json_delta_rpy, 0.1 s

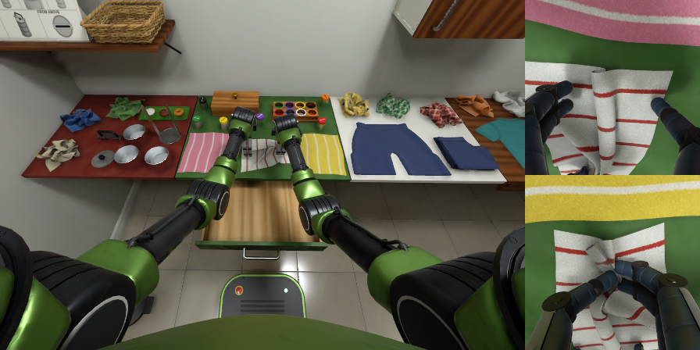R 718 -83 827, 0 0 -100, -100 0 0, 0, tips 0 -3 141, 12 10 144, -12 11 145. L 742 70 827, -4 0 -100, 100 0 -4, 89, tips 0 54 146, 12 -52 147, -12 -53 147. Base. Head 0 57. Camera 105 0 1565, 54 0 -84, 0 -100 0

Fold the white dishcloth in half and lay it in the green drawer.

{"left": {"position": {"x": 0.2, "y": 0.0, "z": 1.7}, "rotation": {"roll": 0.0, "pitch": -0.5, "yaw": 0.0}, "grip": 0.64, "thumb": {"thumb_x": 0.0, "thumb_y": 3.8, "thumb_z": -0.1}, "index": {"index_x": 0.0, "index_y": -5.6, "index_z": -0.1}, "middle": {"middle_x": 0.0, "middle_y": -5.6, "middle_z": -0.1}}}
